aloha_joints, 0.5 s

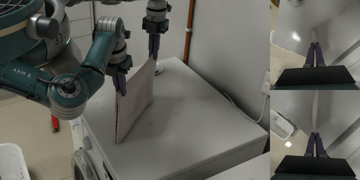R joints 69 1 -72 100 -111 99 10, 269 80 203, 3 21 -98, 99 -14 0, 5. L joints 42 67 -32 108 80 -106 -67, 302 317 203, -1 -5 -100, 99 -13 0, 5. Torso joints 667. Camera 551 -658 772, -25 77 -58, 95 31 1
[0.736, 1.169, -0.558, 1.887, 1.398, -1.846, -1.163, 0.06, 1.198, 0.016, -1.251, 1.752, -1.945, 1.720, 0.169, 0.07, 0.667]

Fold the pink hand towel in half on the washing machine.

[0.884, 0.928, -0.724, 1.547, 1.177, -1.707, -1.305, 0.07, 1.203, 0.038, -1.303, 1.457, -2.044, 1.545, -0.105, 0.07, 0.667]
